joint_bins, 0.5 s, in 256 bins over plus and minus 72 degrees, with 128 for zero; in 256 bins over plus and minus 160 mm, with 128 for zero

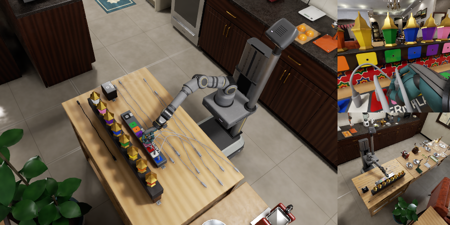R joints 20 59 41 59 -62 14 89, 766 62 57, 46 60 -65, 82 -58 4, 0, tips 15 35 90, 17 42 91, 5 37 54. Torso joints 415. Base. Camera 1178 745 1444, -38 -47 -80, -82 57 5

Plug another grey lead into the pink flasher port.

128 128 128 128 128 128 128 37 127 118 131 126 139 130 128 128 134 128 128 128 128
